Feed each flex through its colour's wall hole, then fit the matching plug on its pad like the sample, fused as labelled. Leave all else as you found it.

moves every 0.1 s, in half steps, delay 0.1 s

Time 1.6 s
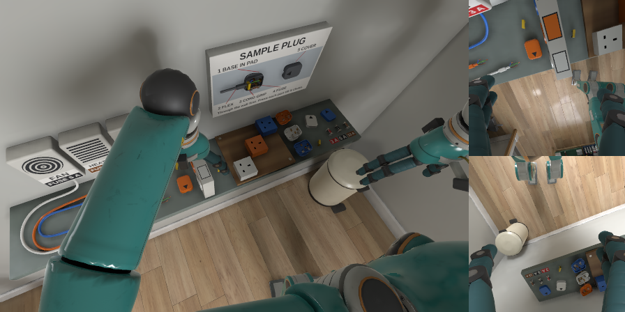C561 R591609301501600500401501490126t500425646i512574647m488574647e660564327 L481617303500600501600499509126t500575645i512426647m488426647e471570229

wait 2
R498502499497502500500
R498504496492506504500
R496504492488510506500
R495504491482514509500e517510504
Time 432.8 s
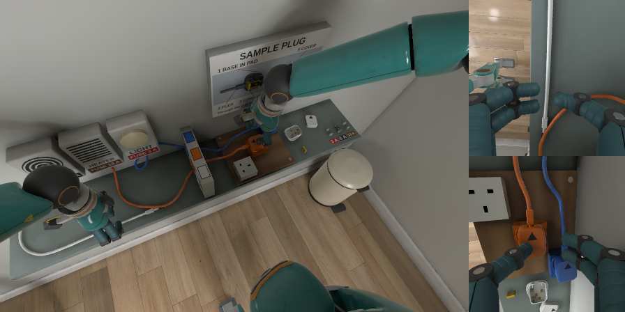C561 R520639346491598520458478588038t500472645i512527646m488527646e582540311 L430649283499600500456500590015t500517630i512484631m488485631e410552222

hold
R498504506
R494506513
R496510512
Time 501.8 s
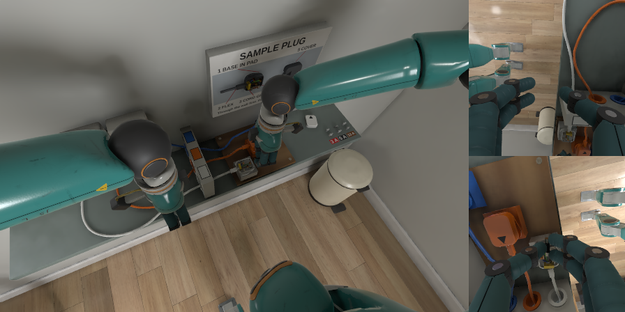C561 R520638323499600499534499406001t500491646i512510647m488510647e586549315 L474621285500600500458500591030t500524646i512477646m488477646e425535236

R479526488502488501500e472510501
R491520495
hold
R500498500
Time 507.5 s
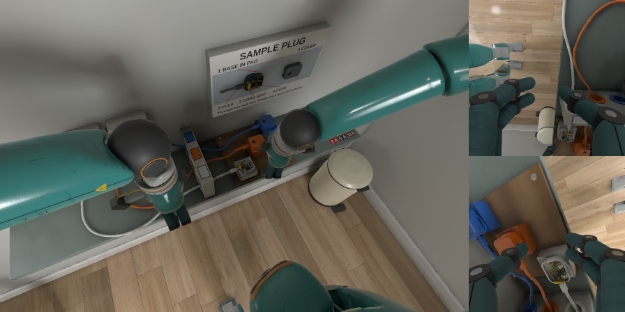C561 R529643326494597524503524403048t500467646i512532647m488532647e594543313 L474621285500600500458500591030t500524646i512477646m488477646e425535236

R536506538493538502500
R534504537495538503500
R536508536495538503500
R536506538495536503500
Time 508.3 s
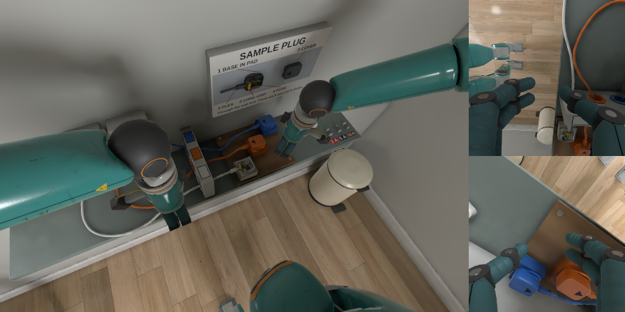C561 R545645342500599517450515415048t500467645i512532647m488532647e605547313 L474621285500600500458500591030t500524646i512477646m488477646e425535236

R536506538495538503500
R536504538493536505500
R536504538493536505500
R536506538493536502500e507508501
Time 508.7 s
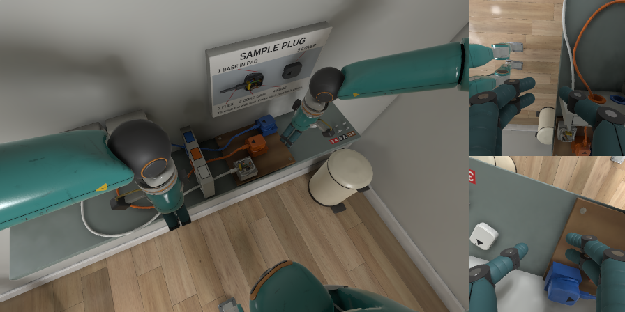C561 R553646350501599512427509432048t500467645i512532647m488532647e609550313 L474621285500600500458500591030t500524646i512477646m488477646e425535236

R536506538493538502500
R535504540495538503500
R536504538495536503500
R536506538495536503500
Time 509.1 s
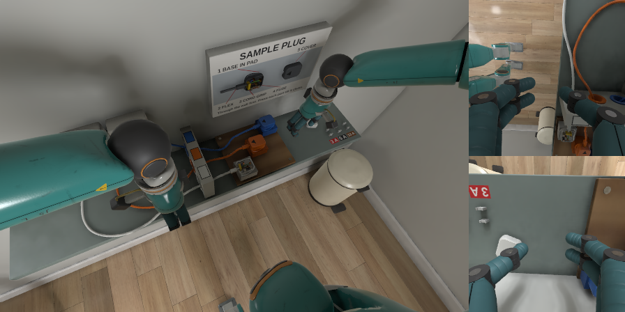C561 R560647359501600507411504454048t500467645i512532647m488532647e611552314 L474621285500600500458500591030t500524646i512477646m488477646e425535236

R535506540495538503500
R533506542495538503500
R532504543495536503500
R529504541495534503500
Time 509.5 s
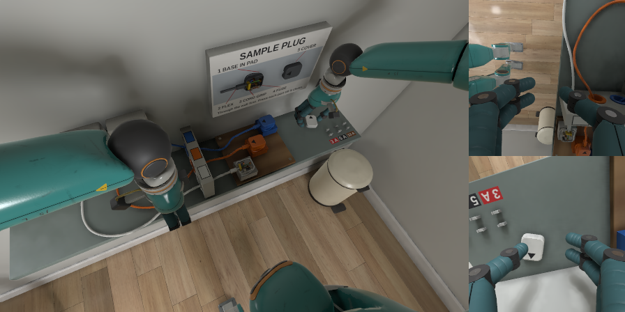C561 R568648367499600503402500481048t500467645i512532647m488532647e612557314 L474621285500600500458500591030t500524646i512477646m488477646e425535236

R516504525496522502500
hold
hold
hold
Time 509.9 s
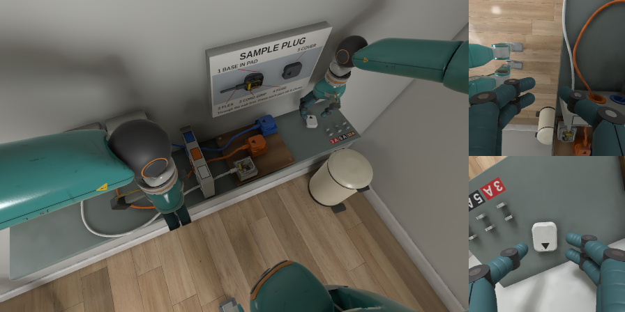C561 R571648373498600500400498497048t500467645i512532647m488532647e610560316 L474621285500600500458500591030t500524646i512477646m488477646e425535236

hold
hold
R502500501
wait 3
R501518498501500498500
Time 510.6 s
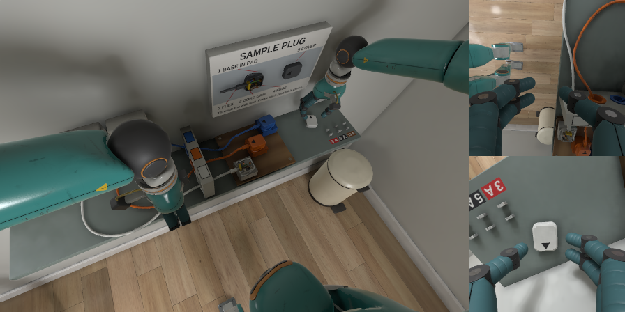C561 R571648373498600500400498497048t500467645i512532647m488532647e610560315 L474621285500600500458500591030t500524646i512477646m488477646e425535236

R502532497502498497500
R501534498
R500524500
R500520500
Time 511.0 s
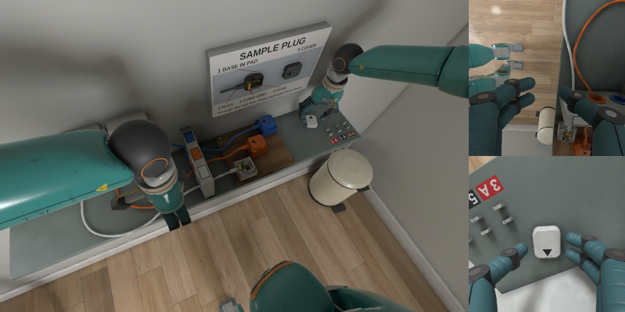C561 R572653373500600501400500496048t500467645i512532647m488532647e610562316 L474621285500600500458500591030t500524646i512477646m488477646e425535236

R500516500
R500510500
hold
Ri500501500
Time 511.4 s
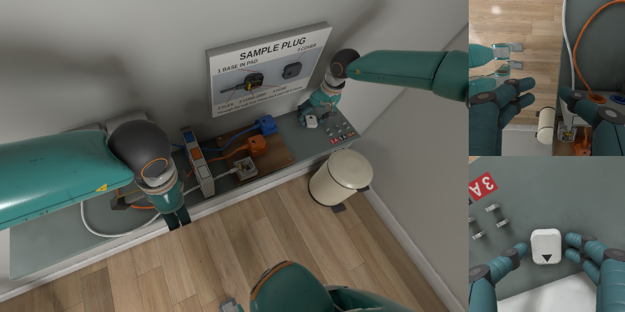C561 R572656373499600501400499496048t500467645i512531647m488532647e609564316 L474621285500600500458500591030t500524646i512477646m488477646e425535236

Rt500504500i500496500m500495500
Rt500511500i500495500
Rm500495500
Rt500505500i500495500m500495500
Rt500501500i500495500m500495500
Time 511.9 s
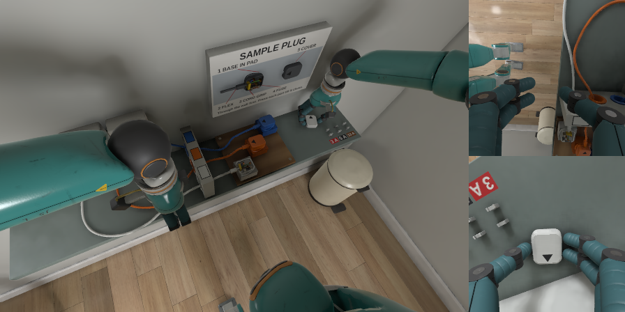C561 R572656373499600501400499496038t500473646i512528647m488528647e609564316 L474621285500600500458500591030t500524646i512477646m488477646e425535236

Rt500504499i500498499m500497499
Rt500511497i500494498m500494498
Rt500517495i500491498m500490497
R500502500t500517494i500490497m500490497
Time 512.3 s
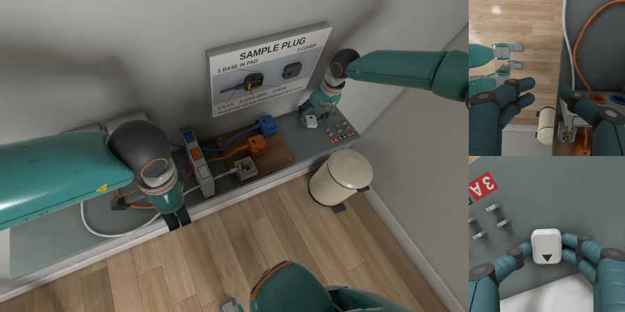C561 R572656373500600501400500496035t500474645i512526646m488526646e609564316 L474621285500600500458500591030t500524646i512477646m488477646e425535236

R498496499i500490498m500489497
R498488499t500516495
R499472502
R500464500i500489497
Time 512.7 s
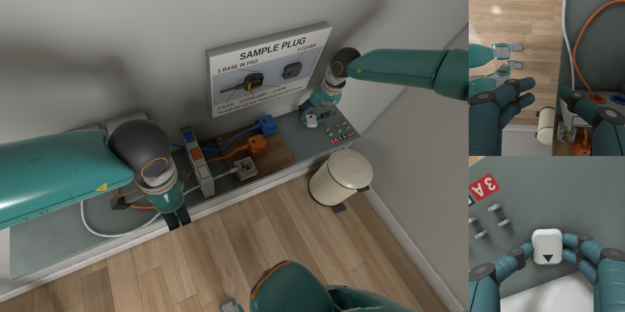C561 R572655373500600501400500496034t500475645i512527646m488526646e610563316 L474621285500600500458500591030t500524646i512477646m488477646e425535236

R500476500
hold
hold
hold
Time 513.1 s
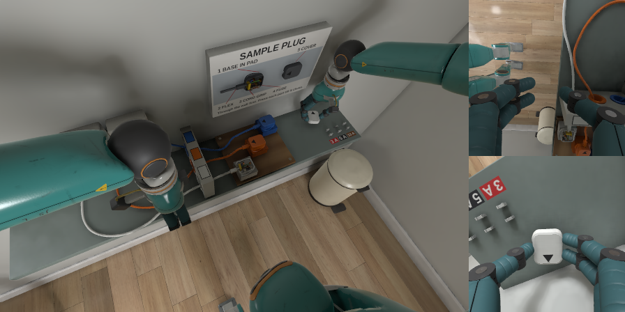C561 R572650373499600501400499496034t500475645i512527646m488526646e610561316 L474621285500600500458500591030t500524646i512477646m488477646e425535236

R488496480500486500500
R475490460500470500500
R469488455500462500500
R465488460500462500500
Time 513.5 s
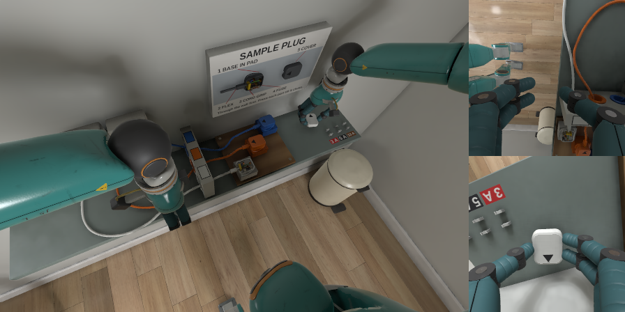C561 R569649367499600501402500482034t500475645i512527646m488526646e612559315 L474621285500600500458500591030t500524646i512477646m488477646e425535236

R464490464500464500500
R463488466499464502500
R463488466499464502500e491484498
R463488466500464500500
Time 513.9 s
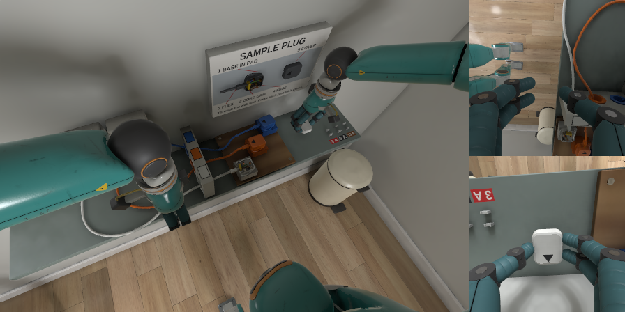C561 R561647359499600501410499456034t500475645i512527646m488526646e612555314 L474621285500600500458500591030t500524646i512477646m488477646e425535236

R462488467500462500500
R462490467498462499500
R461488469497464500500
R461488472499464502500
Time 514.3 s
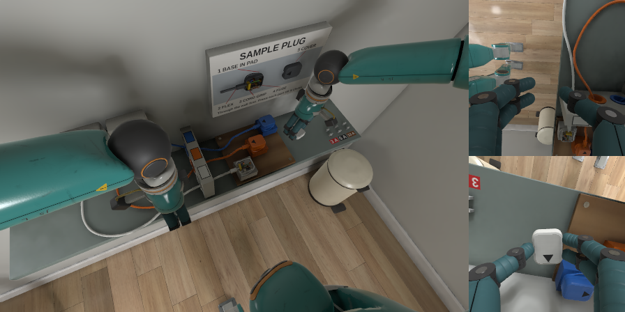C561 R553644352499600500426499432034t500475645i512527646m488526646e609553314 L474621285500600500458500591030t500524646i512477646m488477646e425535236

R462488470500464500500
R461488469500464500500
R461490469500464500500
R462490470500464500500
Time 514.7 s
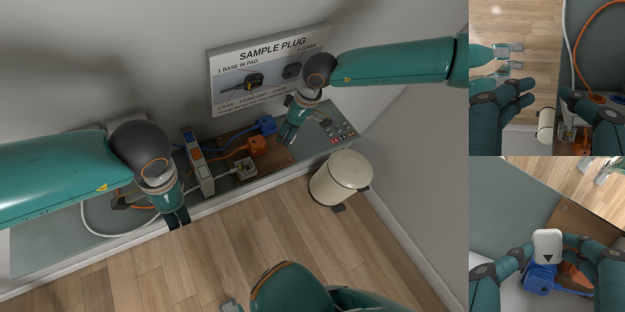C561 R544641346498600500447499415034t500475645i512527646m488526646e606551314 L474621285500600500458500591030t500524646i512477646m488477646e425535236

R461490469499464502500
R459490471499462502500
R459492471500462500500
R459492471500464500500
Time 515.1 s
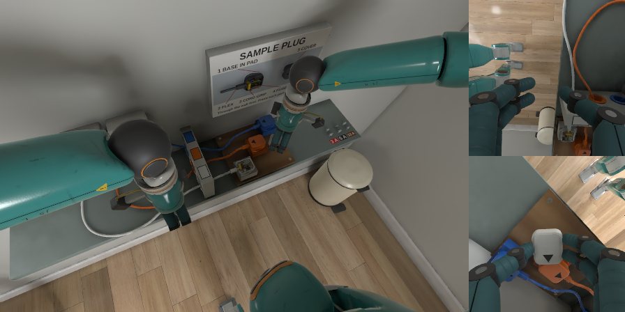C561 R536639339498600499473498404034t500475645i512527646m488526646e602551315 L474621285500600500458500591030t500524646i512477646m488477646e425535236

R459494471500464500500
R459496471500464500500
R459496471500464500500
R461498472500464500500e467496500
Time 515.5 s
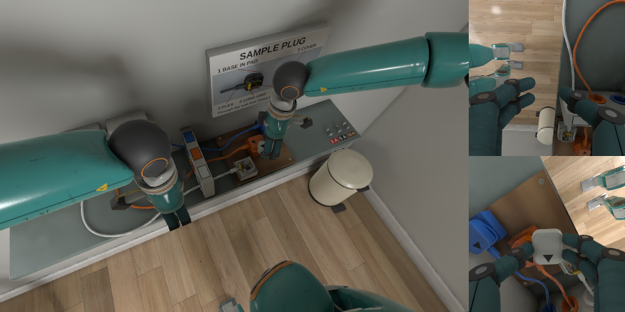C561 R526638332499600499503499400034t500475645i512527646m488526646e594551315 L474621285500600500458500591030t500524646i512477646m488477646e425535236

R461498472499464502500
R459498471499464502500
R460498473500464500500
R461504475500466500500
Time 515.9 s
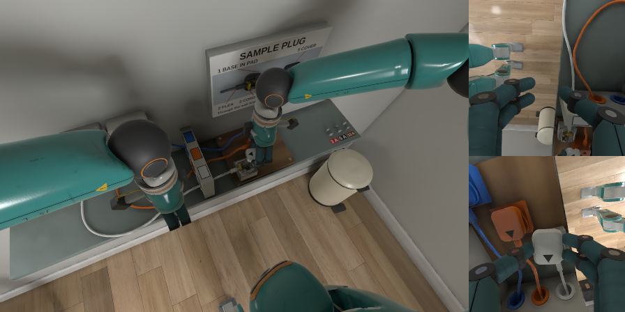C561 R519638327499600498527498404034t500475645i512527646m488526646e589551315 L474621285500600500458500591030t500524646i512477646m488477646e425535236

R471518482500476500500
R485530490500486500500
R495522496
hold
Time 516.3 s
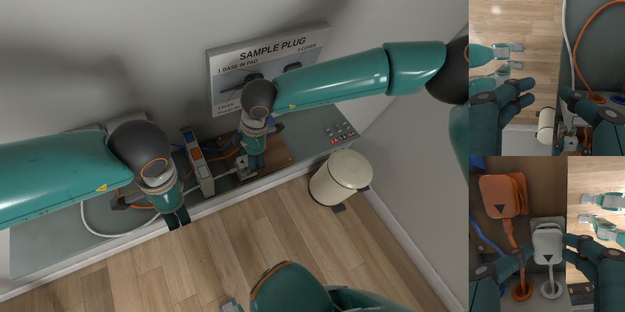C561 R513642323500600498542498409034t500475645i512527646m488526646e582554316 L474621285500600500458500591030t500524646i512477646m488477646e425535236

R500500500
hold
hold
R500506500501498498500
R500512497502496497500
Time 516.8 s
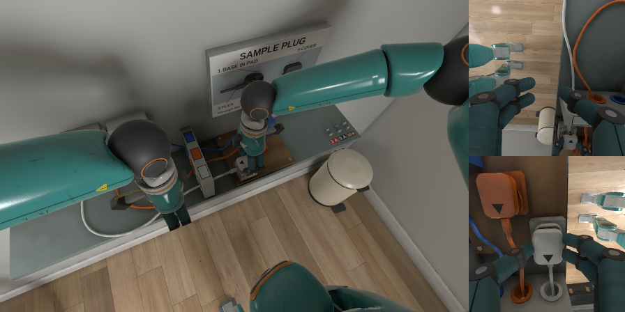C561 R513642323499600498542498409034t500475645i512527646m488526646e582555316 L474621285500600500458500591030t500524646i512477646m488477646e425535236

R500516497
R500514497
hold
hold
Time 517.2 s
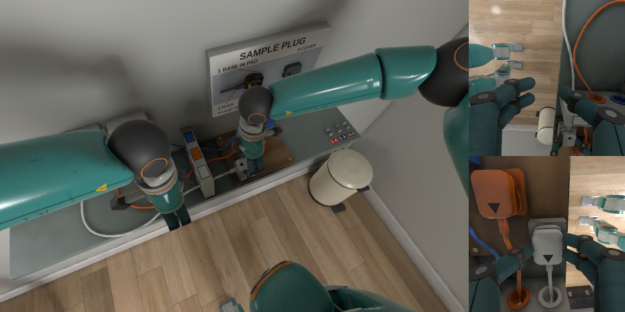C561 R513644323501600499543499410034t500475645i512526646m488526646e581555316 L474621285500600500458500591030t500524646i512477646m488477646e425535236

R500506500
hold
hold
R500502500
R500500500
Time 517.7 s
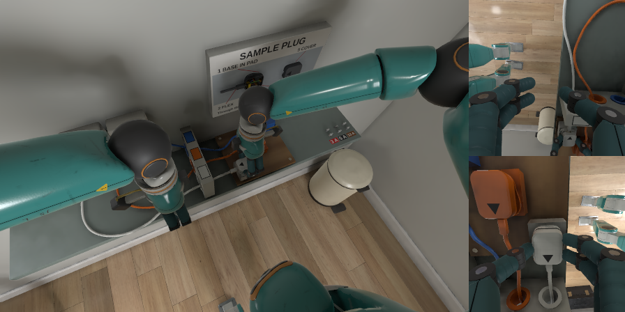C561 R513644323501600499543498410034t500475645i512526646m488526646e581556316 L474621285500600500458500591030t500524646i512477646m488477646e425535236

hold
R501500498
hold
hold
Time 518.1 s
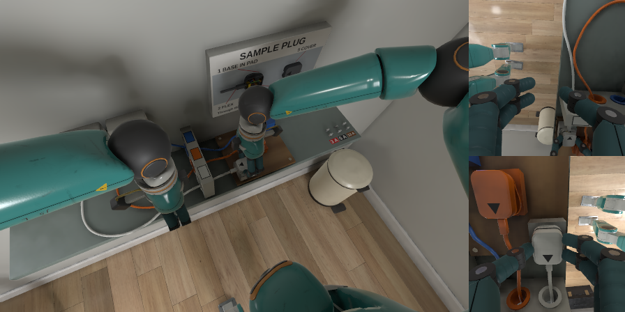C561 R513644323501600499543498410034t500475645i512526646m488526646e581555316 L474621285500600500458500591030t500524646i512477646m488477646e425535236

R500504500
R500506500
hold
hold
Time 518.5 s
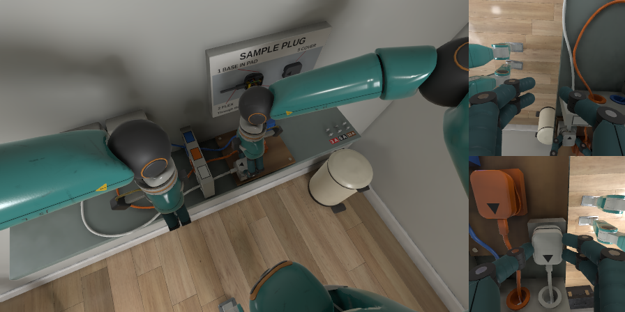C561 R513644323501600499543499410034t500475645i512526646m488526646e581556316 L474621285500600500458500591030t500524646i512477646m488477646e425535236

hold
R501500498
R501496498
R500494500
R500492500
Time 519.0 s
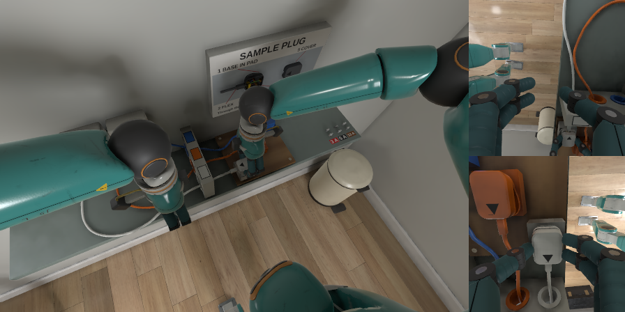C561 R514644323501600499543498410034t500475645i512526646m488526646e581555316 L474621285500600500458500591030t500524646i512477646m488477646e425535236

hold
hold
hold
R498504499
R498508499
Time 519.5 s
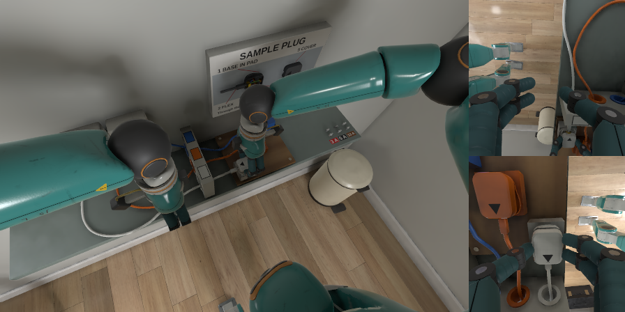C561 R514643323501600499543499410034t500475645i512526646m488526646e582555316 L474621285500600500458500591030t500524646i512477646m488477646e425535236

R500510500
R500508500
hold
hold
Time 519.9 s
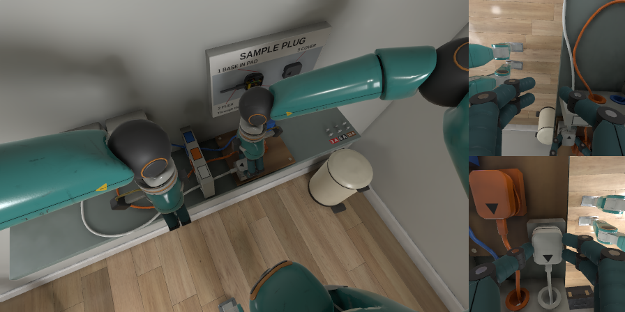C561 R514645323501600499543499410034t500475645i512526646m488526646e581556316 L474621285500600500458500591030t500524646i512477646m488477646e425535236

hold
R500502500t500508498i500494499m500494499
Rt500501500i500499500m500499500
Rt500498500i500501500m500501500
Rt500497500i500503500m500503500
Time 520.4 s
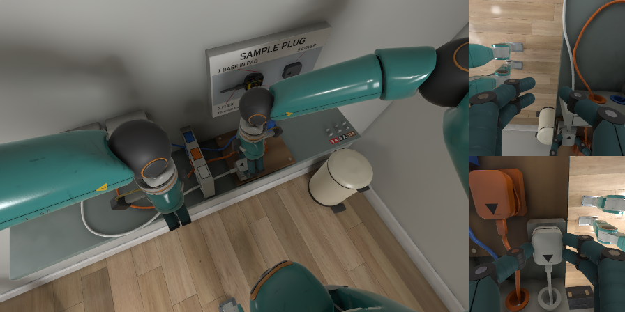C561 R514645323501600499543499410036t500474645i512527646m488527646e581556316 L474621285500600500458500591030t500524646i512477646m488477646e425535236

Ri500503500m500503500
hold
R500500500t500498500i500500499m500501500
Rt500497500i500499500
R500494500i500500501
R500482500i500501501
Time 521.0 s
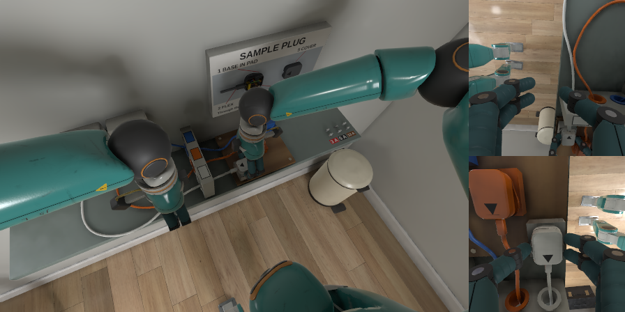C561 R514645322501600499543499410042t500470645i512529646m488530646e581556316 L474621285500600500458500591030t500524646i512477646m488477646e425535236

R503478492504500501500t500502500i500499500m500499500
R508486481512500504500t500508499i500495499m500495499
R512494469519502508500t500503500i500498500m500498500
R514502466521502509500t500508498i500493499m500493499
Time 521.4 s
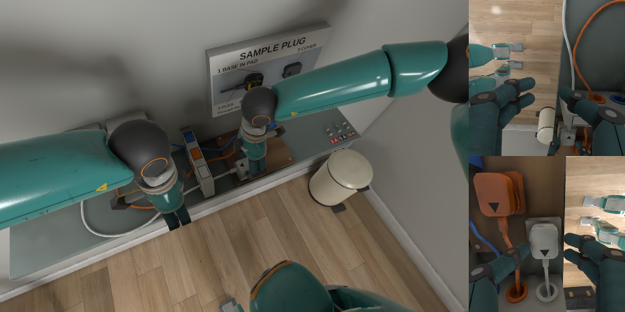C561 R514642321499600503543503410040t500471645i512529646m488529646e583552315 L474621285500600500458500591030t500524646i512477646m488477646e425535236

R511504470517500508500t500497501i500501501m500501501e505472491
R505502484
Rt500495501
Ri500502500
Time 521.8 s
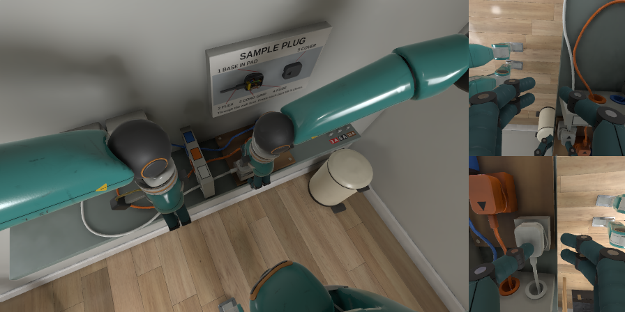C561 R516642315494599515542516411036t500473645i512526647m488526647e584547314 L474621285500600500458500591030t500524646i512477646m488477646e425535236

Rm500501500
R500504503
R500512503502502501500
R502520501
